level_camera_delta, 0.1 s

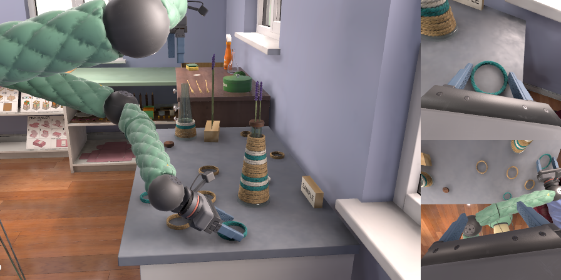R -104 161 1228, 0 100 0, 31 0 -95, 110. L 61 557 906, 80 57 19, 23 0 -97, 78. Base. Camera 574, 0 33 94, 100 0 0

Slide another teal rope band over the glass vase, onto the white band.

R500500500 L500493500500500500492 B500500500
